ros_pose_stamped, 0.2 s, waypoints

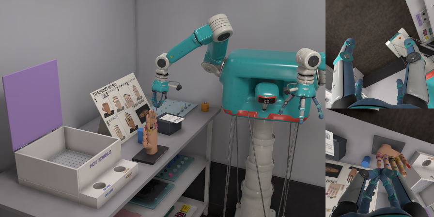R 290 -484 245, 1 -15 -99, 77 -63 11, 2, tips 0 -7 123, 7 0 124, 0 8 123, -7 0 123. L 488 148 348, 0 0 -100, 0 -100 0, 126, tips 0 73 123, 73 0 123, 0 -73 123, -73 0 123. Base. Camera 2011 64 921, -89 -27 -36, -29 96 0
right_pose: {position: {x: 0.2895, y: -0.4839, z: 0.2451}, orientation: {x: 0.902, y: 0.426, z: -0.027, w: 0.072}}
right_gripper: {position: 0.0017}
right_thumb: {thumb_x: 0.0000, thumb_y: -0.0074, thumb_z: 0.1231}
right_index: {index_x: 0.0066, index_y: 0.0000, index_z: 0.1237}
right_middle: {middle_x: 0.0000, middle_y: 0.0077, middle_z: 0.1228}
right_ring: {ring_x: -0.0067, ring_y: 0.0000, ring_z: 0.1231}
left_pose: {position: {x: 0.4884, y: 0.1479, z: 0.3483}, orientation: {x: 1.000, y: 0.000, z: -0.001, w: 0.000}}
left_gripper: {position: 0.1261}
left_thumb: {thumb_x: 0.0000, thumb_y: 0.0727, thumb_z: 0.1231}
left_index: {index_x: 0.0728, index_y: 0.0000, index_z: 0.1231}
left_middle: {middle_x: 0.0000, middle_y: -0.0728, middle_z: 0.1231}
left_ring: {ring_x: -0.0728, ring_y: 0.0000, ring_z: 0.1231}
base: {forward: 0.0000, left: 0.0000, turn_left: 0.000}

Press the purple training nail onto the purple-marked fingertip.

right_pose: {position: {x: 0.2892, y: -0.4832, z: 0.2418}, orientation: {x: 0.898, y: 0.435, z: -0.026, w: 0.069}}
right_gripper: {position: 0.0000}
right_thumb: {thumb_x: 0.0000, thumb_y: -0.0006, thumb_z: 0.1194}
right_index: {index_x: -0.0044, index_y: -0.0020, index_z: 0.1177}
right_middle: {middle_x: -0.0010, middle_y: -0.0024, middle_z: 0.1170}
right_ring: {ring_x: 0.0031, ring_y: -0.0020, ring_z: 0.1179}
left_pose: {position: {x: 0.4885, y: 0.1478, z: 0.3483}, orientation: {x: 1.000, y: 0.000, z: 0.000, w: 0.000}}
base: {forward: -0.0001, left: 0.0000, turn_left: -0.001}
